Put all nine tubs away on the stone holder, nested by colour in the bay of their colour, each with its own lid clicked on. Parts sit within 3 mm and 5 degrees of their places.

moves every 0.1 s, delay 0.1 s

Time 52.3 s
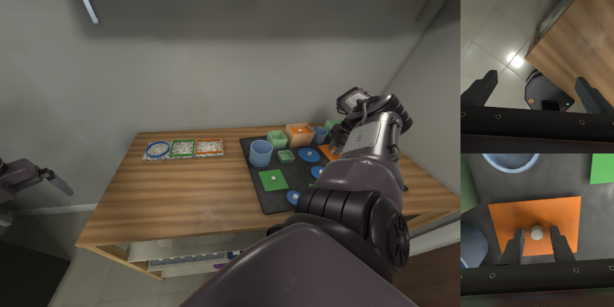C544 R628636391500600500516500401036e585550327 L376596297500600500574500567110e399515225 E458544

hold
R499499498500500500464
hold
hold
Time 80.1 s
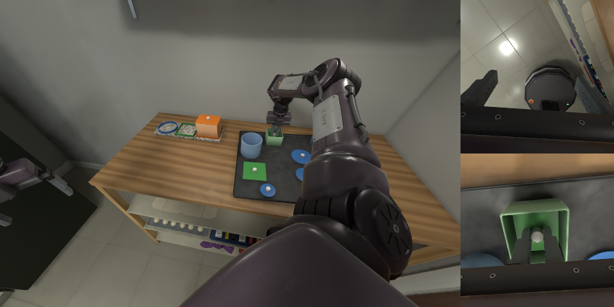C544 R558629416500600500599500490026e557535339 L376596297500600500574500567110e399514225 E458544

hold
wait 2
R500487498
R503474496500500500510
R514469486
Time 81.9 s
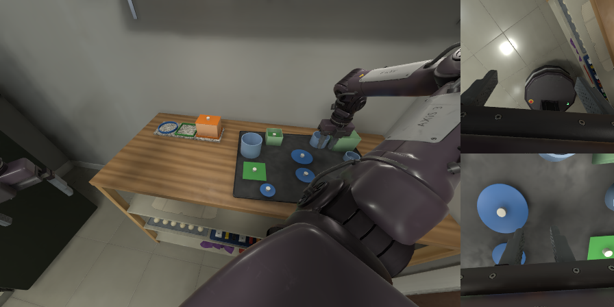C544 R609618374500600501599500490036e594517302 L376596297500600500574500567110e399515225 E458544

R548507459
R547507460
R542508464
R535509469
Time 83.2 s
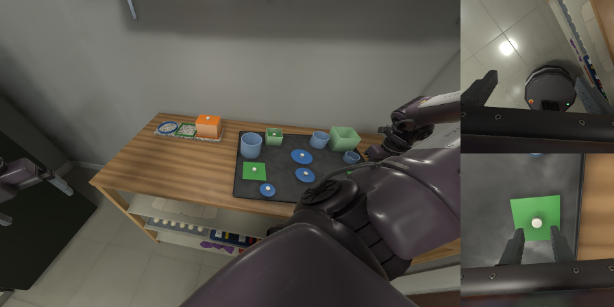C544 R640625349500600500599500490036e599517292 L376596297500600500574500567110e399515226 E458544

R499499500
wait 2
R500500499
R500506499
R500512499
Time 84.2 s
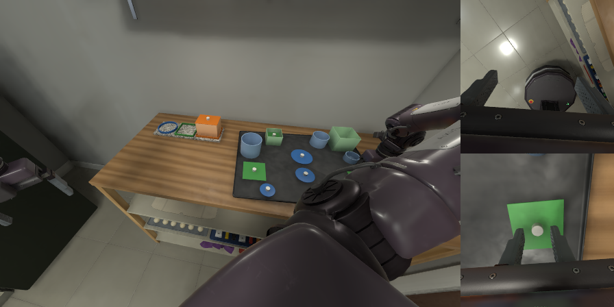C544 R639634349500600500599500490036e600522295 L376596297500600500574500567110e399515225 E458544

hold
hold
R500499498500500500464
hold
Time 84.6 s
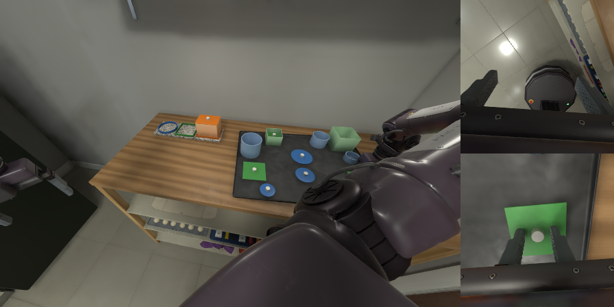C544 R639636349500600500599500490036e601523295 L376596297500600500574500567110e399515226 E458544

hold
hold
hold
hold
hold
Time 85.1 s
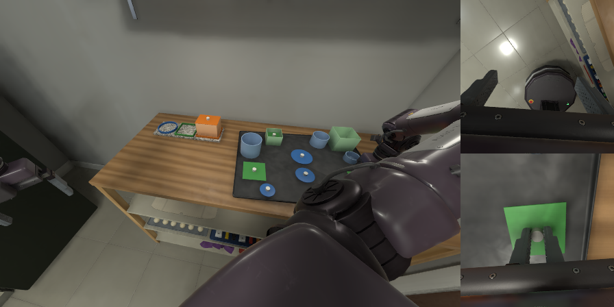C544 R639636349500600500599500490016e601523295 L376596297500600500574500567110e399515225 E458544

hold
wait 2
R499489499e500498497
R497478501
R486472507
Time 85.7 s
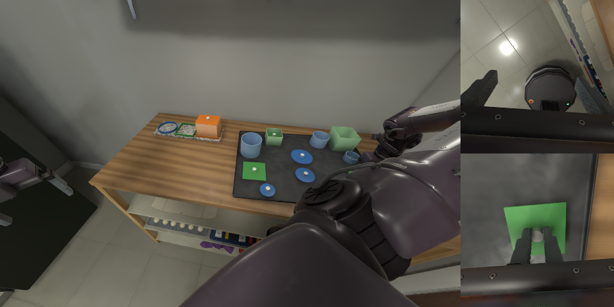C544 R639631349500600500599500490016e600521294 L376596297500600500574500567110e399515225 E458544

R473472515
R463476522
R458481525
R456485527
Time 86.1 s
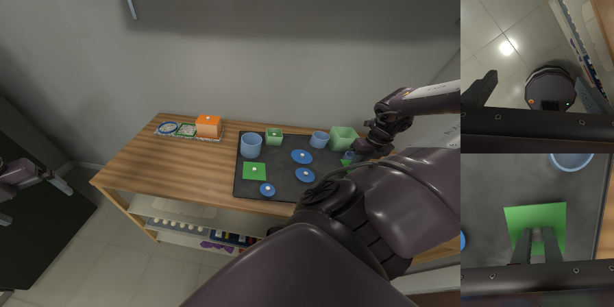C544 R624621359500600500599500490016e596515295 L376596297500600500574500567110e399515226 E458544

R456487527
R455488527
R455489527
R454491527
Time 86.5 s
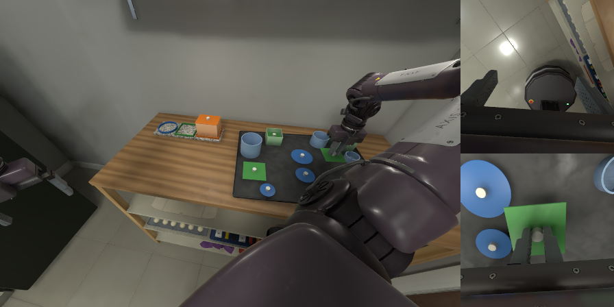C544 R607616370500600500599500490016e594514299 L376596297500600500574500567110e399515225 E458544

R455493527
R460496524e492511523
R465499520
R475502514
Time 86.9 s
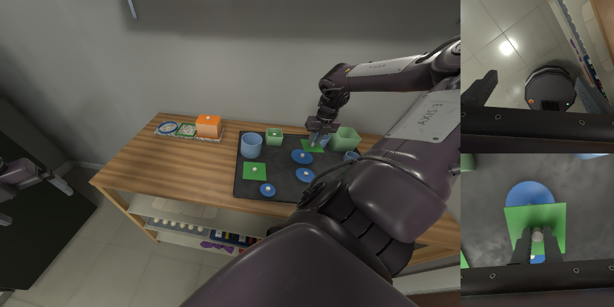C544 R589614381500600500599500490016e590517308 L376596297500600500574500567110e399515225 E458544

R485503508
R493501503
hold
R500499498
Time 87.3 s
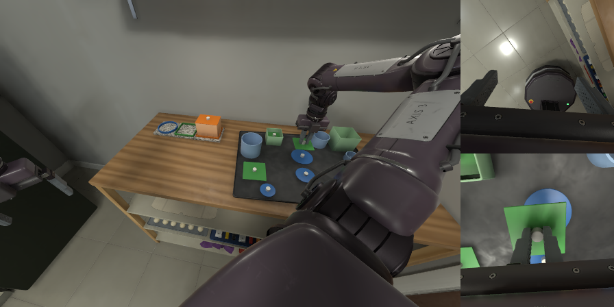C544 R583615385500600500599500490016e588520313 L376596297500600500574500567110e399515225 E458544

hold
B500499500
B498492500
R500499499 B495480500
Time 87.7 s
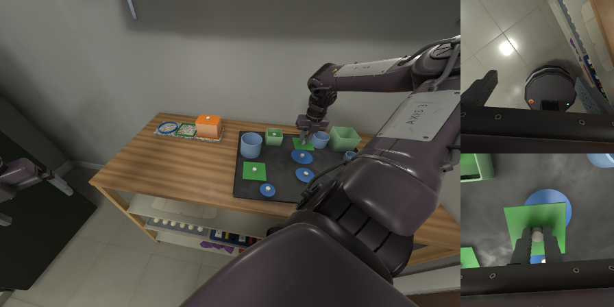C544 R583615385500600500599500490016e589520313 L376596297500600500574500567110e400515226 E458544

B492469501
B491465501
B493470500
B496483500
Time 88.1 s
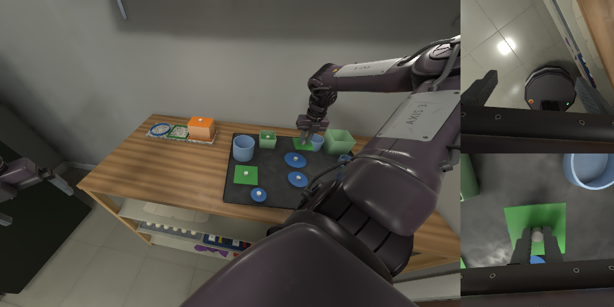C545 R582616385499600500599501490016e587520312 L376596297499600500574501567110e398514224 E458544

hold
hold
hold
hold
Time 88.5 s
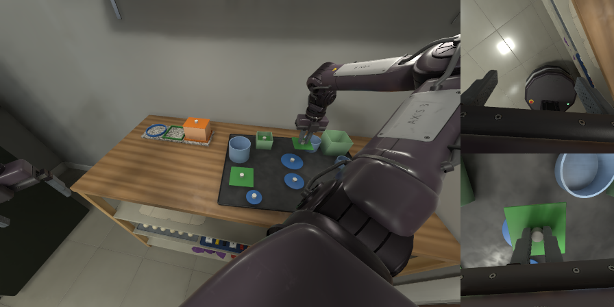C544 R582614385501600500599499490016e589519313 L376597297500600500574500567110e400515225 E458544

hold
hold
hold
hold
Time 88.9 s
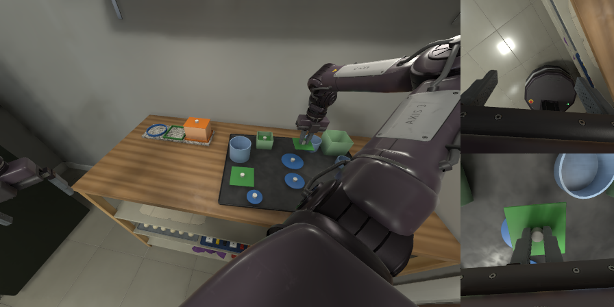C545 R582616385500600499599500490016e588520313 L376596297500600500574501567110e399515225 E458544

hold
R499497498
R497491501
R493483504
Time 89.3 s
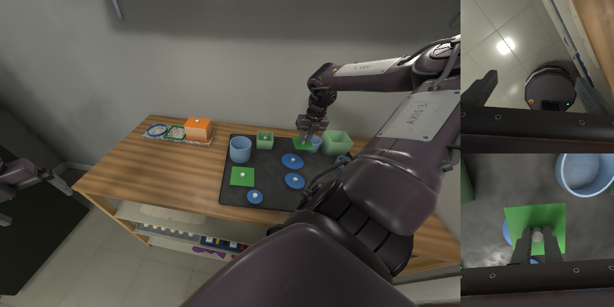C544 R582614385500600500599500490016e588519313 L376596297500600500574500567110e399515225 E458544

R480481510 L501499499
R467483516
R460488522
R457492525
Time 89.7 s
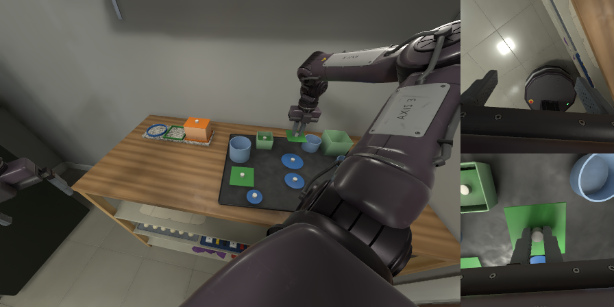C544 R569607393500600500599500490016e580518320 L376596297500600500574500567110e399515225 E458544

R456496525
R457499524
R461503521
R467506517
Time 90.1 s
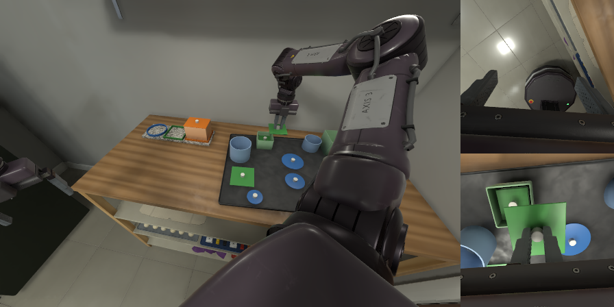C544 R551607404500600499599500490016e565519329 L376596297500600500574500567110e399514225 E458544

R476507511
R486507506
R494503502
R499500499
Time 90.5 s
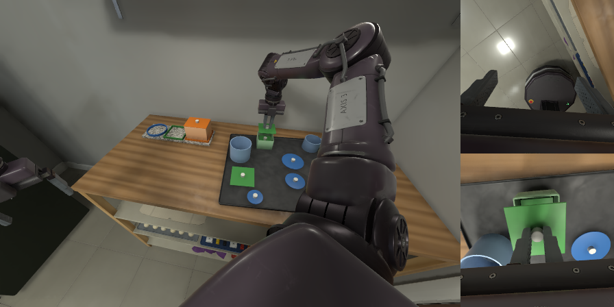C544 R544611408500600500599500490016e558521333 L377596297500600500574500567110e400514225 E458544

hold
hold
hold
hold
hold
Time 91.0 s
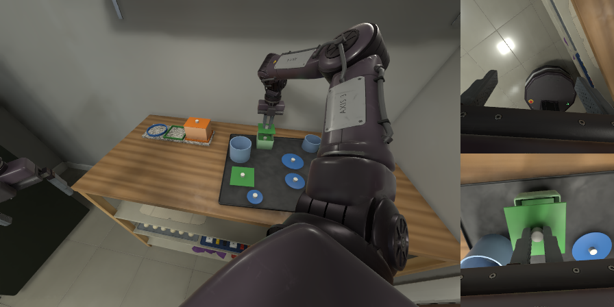C544 R544611408500600500599500490016e558521333 L376596297500600500574500567110e400514225 E458544

R501498498
hold
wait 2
R501505498
R502511498
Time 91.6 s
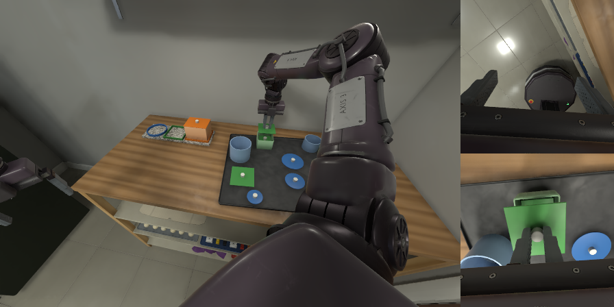C544 R544611408500600500599500490016e558521333 L376596297500600500574500567110e399514225 E458544

R502517498
R501519499501500500500
R500515499
R500509498
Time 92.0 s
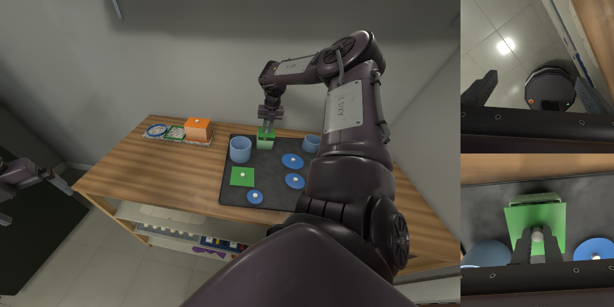C544 R545618408500600500599500490016e559524334 L376596297500600500574500567110e399514225 E458544

R500505498
R500505497
R500506498
R500507498
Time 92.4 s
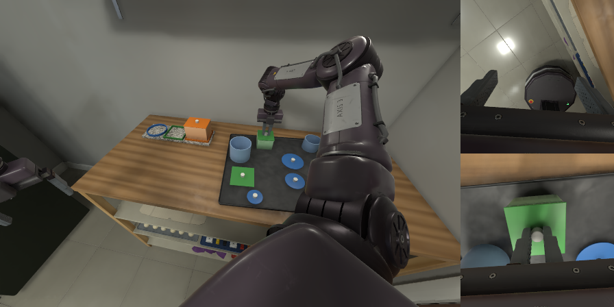C544 R545622408500600500599500490016e560526335 L376596297500600500574500567110e399514225 E458544

R500508499
R500512499
hold
hold
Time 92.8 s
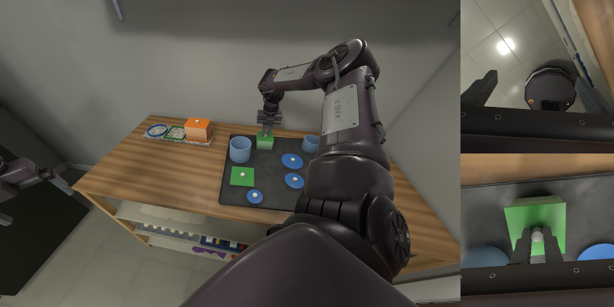C544 R544623409500600501599500490016e559527337 L376596298500600500574500567110e400515227 E458544

hold
hold
R501499498
R503486498
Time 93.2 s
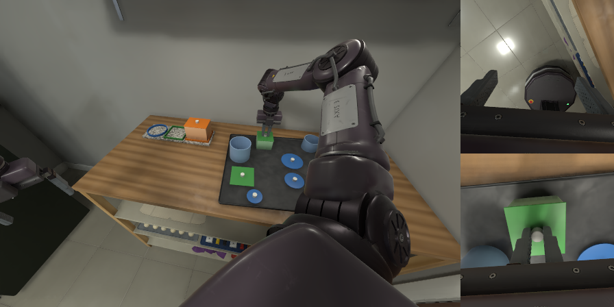C544 R544623409500600501599500490016e559526337 L376596298500600500574500567110e400515227 E458544

R515470497
R529458494
R543459491
R553467490
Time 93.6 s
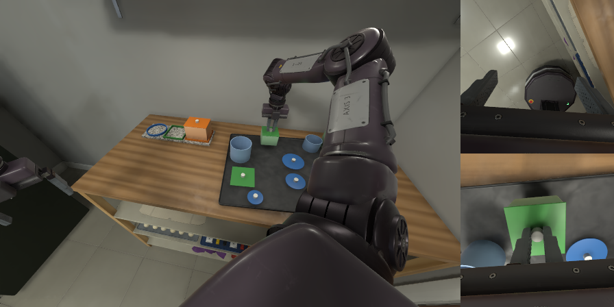C545 R551613407500600500599500490016e563521331 L377596297500600500574500567110e400514224 E458544

R558474492
R559477493
R558479492
R559479491
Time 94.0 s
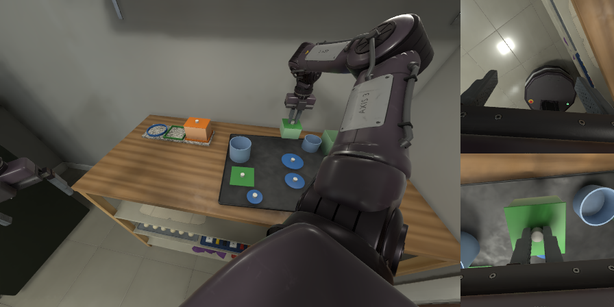C544 R578600404499600500599501490016e570517326 L376596297500600500574500567110e399515225 E458544

R560480491
R560483491
R561491491
R561497492
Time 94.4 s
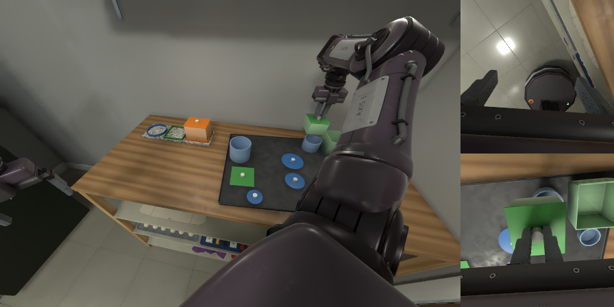C544 R605592401499600501599501490016e571521328 L376596297500600500574500567110e399515225 E458544

R556502492
R547505493
R533506494e510529505
R520505494
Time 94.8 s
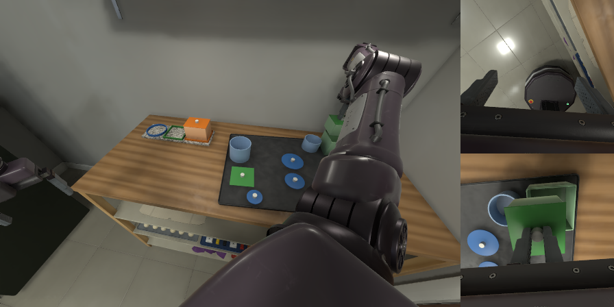C544 R627594399500600500599500490016e576534330 L376596297500600500574500567110e399515225 E458544

R509503496
hold
hold
hold
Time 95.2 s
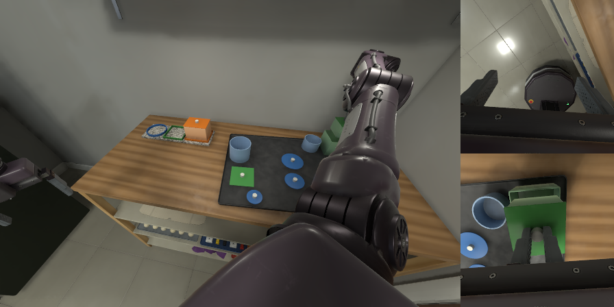C544 R631596398500600500599500490016e577536330 L376596297500600500574500567110e399515225 E458544

hold
hold
hold
R498499497
hold
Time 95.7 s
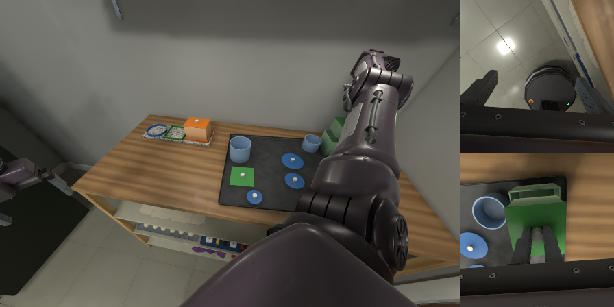C544 R631596398500600500599500490016e577536330 L376596297500600500574500567110e399515225 E458544

hold
hold
R499508497
R498519498
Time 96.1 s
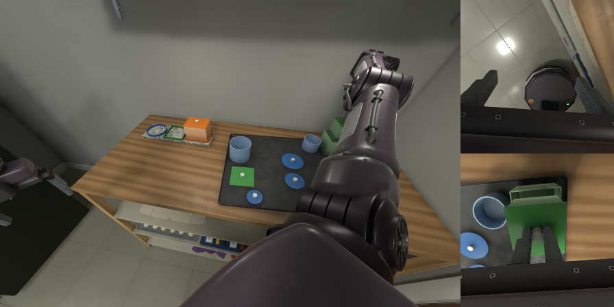C544 R631597398500600500599500490016e577536330 L376596297500600500574500567110e399515225 E458544

R499531498
R500538498
R500538498
R499532497
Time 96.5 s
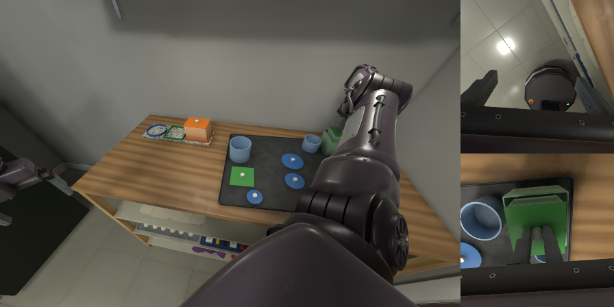C544 R631614399500600500599500490016e579540330 L376596297500600500574500567110e399515225 E458544

R499520497
R499511497
hold
hold
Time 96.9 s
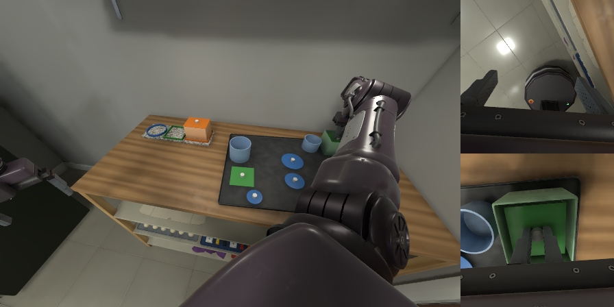C544 R631620399500600500599500490016e580543330 L376596297500600500574500567110e399515225 E458544

R499498498
hold
hold
hold
hold
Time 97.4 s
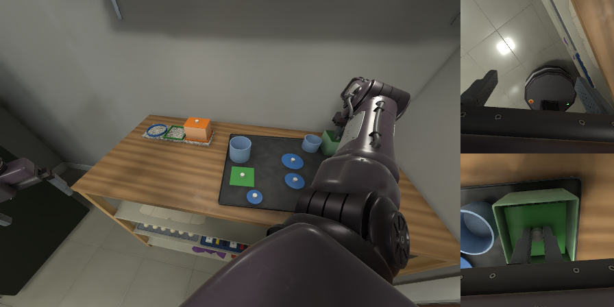C544 R631620399500600500599500490016e580543330 L376596297500600500574500567110e399515225 E458544

R500497496
hold
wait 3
R499499498
R499500498
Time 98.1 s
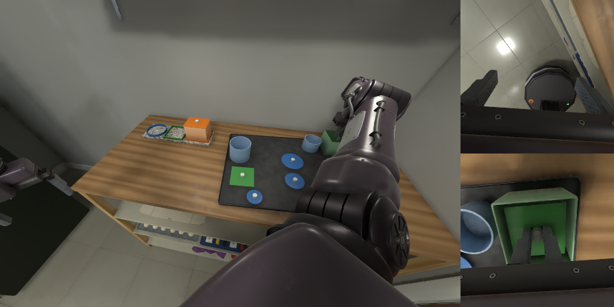C544 R631620398500600500599500490016e580543330 L376596297500600500574500567110e399515225 E458544

R500500497
R500500497
R499500497500500500510
hold
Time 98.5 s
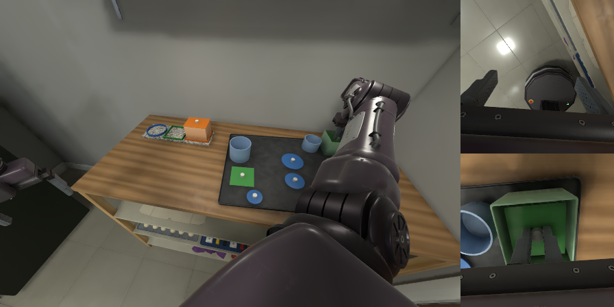C544 R631621399500600500599500490016e580543330 L376596297500600500574500567110e399515225 E458544

hold
hold
hold
hold
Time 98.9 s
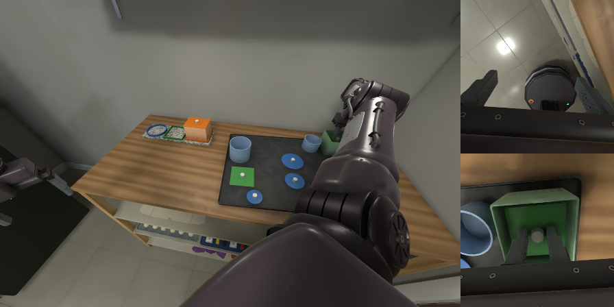C544 R631621399500600500599500490026e580543330 L376596297500600500574500567110e399515225 E458544

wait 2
R499487497
R496476497500500500510
R484472493e494480499
R471474486e498471493
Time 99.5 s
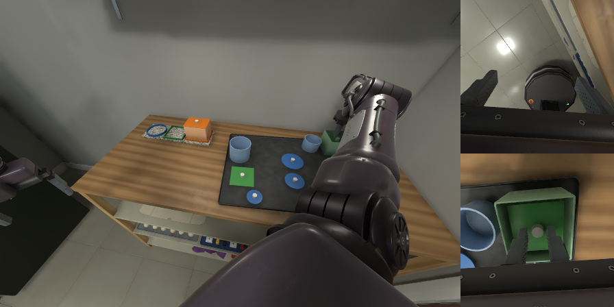C544 R630615398500600500599500490026e579538329 L376596297500600500574500567110e399515225 E458544

R464481483e506470485
R462490482
R462495482e515478476
R457497480e514477474
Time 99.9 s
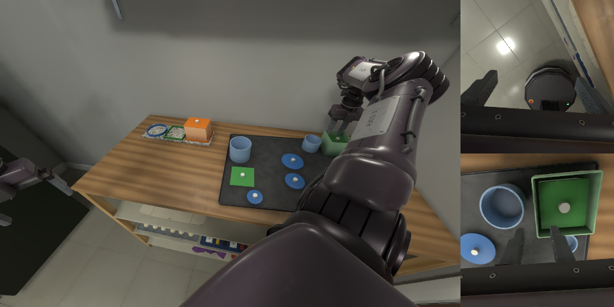C544 R615609393500600501599500490036e585526320 L376596297500600500574500567110e399515225 E458544

R449499478e514482474
R443502476
R442504476
R443505476
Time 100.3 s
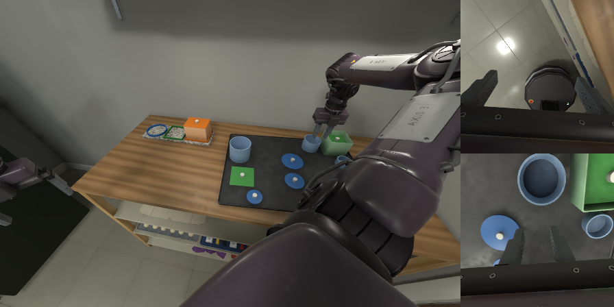C544 R592609384500600501599500489036e591520309 L376596297500600500574500567110e399515225 E458544

R443506477
R444507477
R444507477e496498504
R443508477e493499509
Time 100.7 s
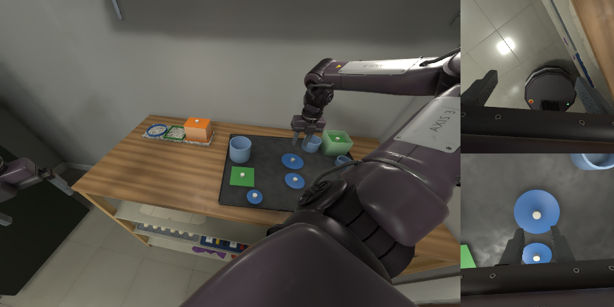C544 R571612375500600500599500489036e593520307 L376596297500600500574500567110e399515225 E458544

R444508476
R445508477e491505516
R445509478e486505521
R445510477e485512526
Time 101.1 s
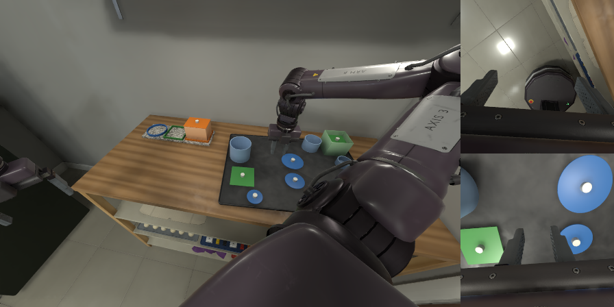C544 R543616365501600500599499490036e589521313 L376596297500600500574500567110e399515225 E458544

R445511477e482514528
R450512479e476508527
R456511482
R466509486
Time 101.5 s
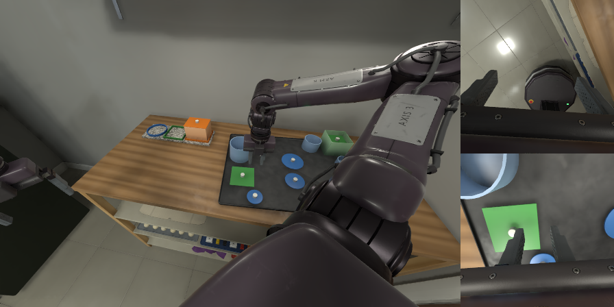C544 R521622356501600500599499489036e580524324 L376596297500600500574500567110e400515225 E458544

R477508489
R489505494
R497501498
hold
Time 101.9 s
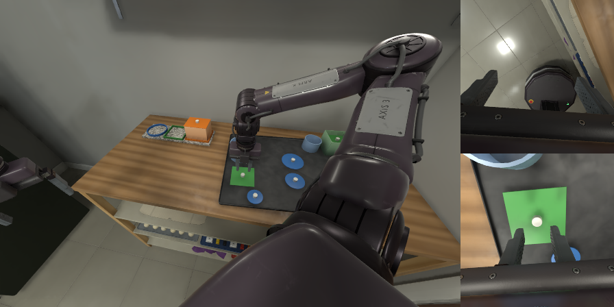C544 R512625352500600500599500490036e575523327 L377596297500600500574500567110e400514225 E458544

hold
hold
hold
hold
R501499501
